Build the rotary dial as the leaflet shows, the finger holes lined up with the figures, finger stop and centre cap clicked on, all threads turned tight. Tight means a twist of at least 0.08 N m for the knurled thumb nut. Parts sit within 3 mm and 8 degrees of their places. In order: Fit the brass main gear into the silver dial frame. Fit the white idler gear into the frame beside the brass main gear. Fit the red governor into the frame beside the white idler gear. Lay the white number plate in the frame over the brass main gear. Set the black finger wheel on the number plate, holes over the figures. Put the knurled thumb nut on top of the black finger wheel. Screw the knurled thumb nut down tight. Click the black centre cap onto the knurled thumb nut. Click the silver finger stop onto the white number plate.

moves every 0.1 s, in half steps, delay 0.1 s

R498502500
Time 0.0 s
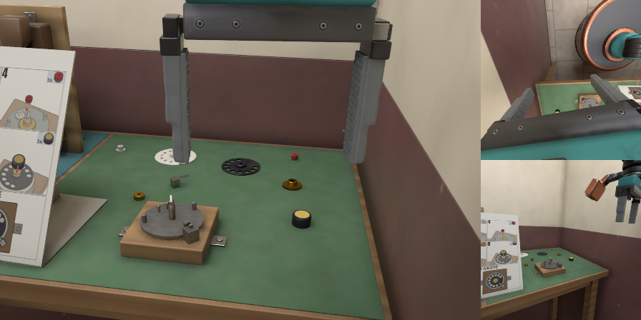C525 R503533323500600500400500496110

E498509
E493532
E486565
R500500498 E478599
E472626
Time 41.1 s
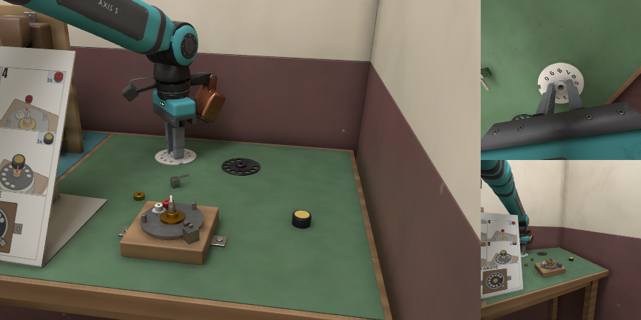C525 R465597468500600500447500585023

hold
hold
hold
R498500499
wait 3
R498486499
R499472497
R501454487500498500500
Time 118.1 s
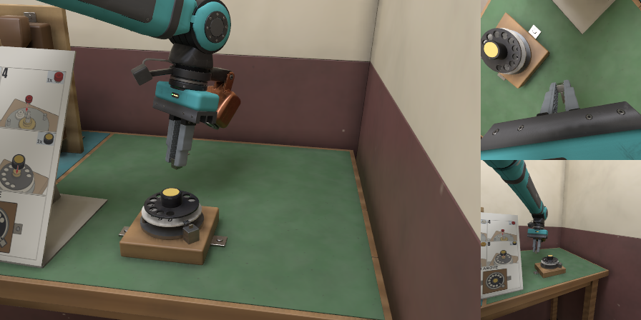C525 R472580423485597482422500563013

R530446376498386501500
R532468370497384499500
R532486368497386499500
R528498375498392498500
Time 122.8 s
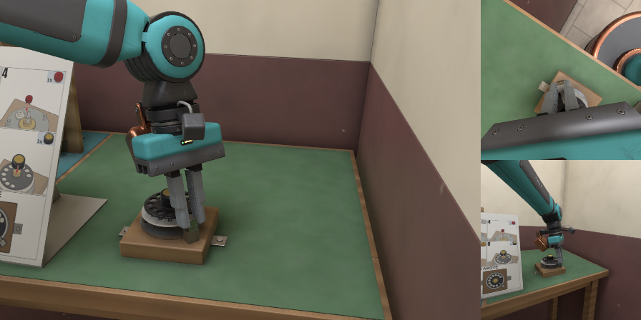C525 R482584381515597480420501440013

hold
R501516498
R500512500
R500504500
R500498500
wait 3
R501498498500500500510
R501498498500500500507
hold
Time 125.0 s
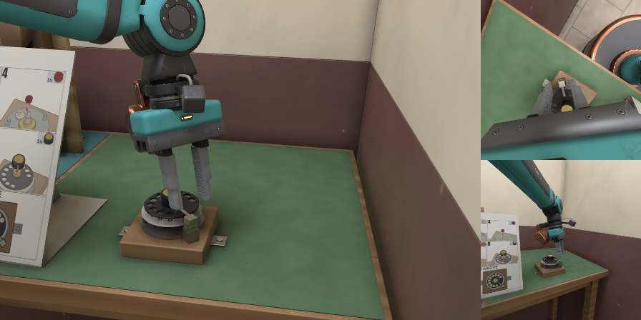C525 R482574381515597480420500440034

R500422500
R498448499
R498474499
hold
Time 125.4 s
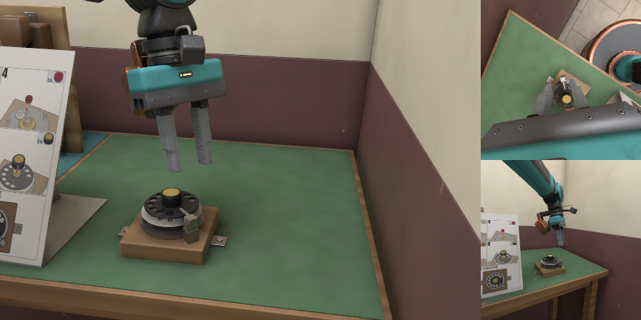C525 R482562381515597481420500440034

hold
hold
hold
hold
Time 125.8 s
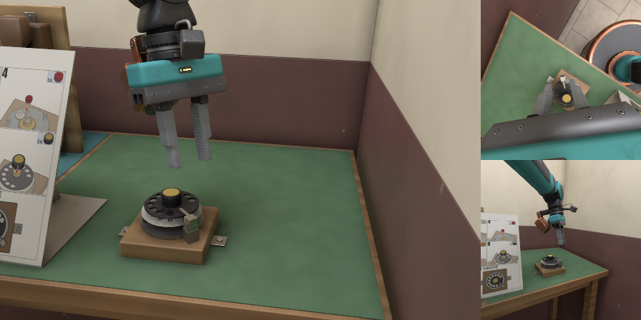C525 R482561381515597480420500440034

hold
hold
hold
hold
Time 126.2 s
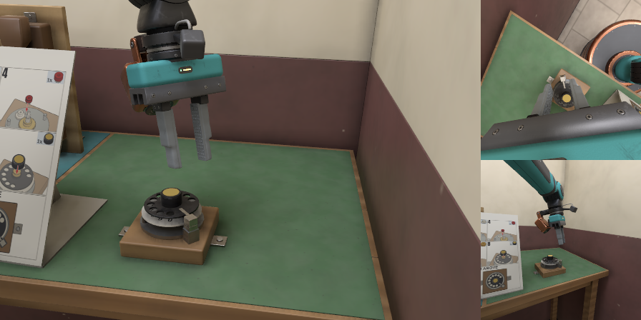C525 R482561381515597480420500440034

done
